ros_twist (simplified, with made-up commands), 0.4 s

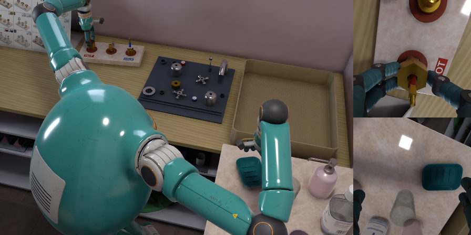R 303 -383 254, 0 1 -100, 50 87 0, 126, tips 0 -75 146, 12 74 147, -12 74 147. L 372 707 76, 0 -1 -100, -61 -79 1, 32, tips 0 25 145, 12 -24 146, -12 -24 146. Base. Camera -335 -725 1187, 46 51 -73, 75 -66 1

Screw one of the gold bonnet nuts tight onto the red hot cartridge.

right_twist: {linear: {x: 0.000, y: 0.000, z: 0.000}, angular: {x: 0.00, y: 0.00, z: 0.00}}
right_gripper: {position: 0.126}
right_thumb: {thumb_x: 0.000, thumb_y: 0.000, thumb_z: 0.000}
right_index: {index_x: 0.000, index_y: 0.000, index_z: 0.000}
right_middle: {middle_x: 0.000, middle_y: 0.000, middle_z: 0.000}
left_twist: {linear: {x: -0.001, y: 0.001, z: 0.000}, angular: {x: -0.01, y: 0.00, z: 0.23}}
left_gripper: {position: 0.038}
left_thumb: {thumb_x: 0.000, thumb_y: 0.045, thumb_z: 0.011}
left_index: {index_x: 0.000, index_y: -0.037, index_z: 0.009}
left_middle: {middle_x: 0.000, middle_y: -0.038, middle_z: 0.009}
cmd_vel: {linear: {x: 0.000, y: 0.000}, angular: {z: 0.000}}
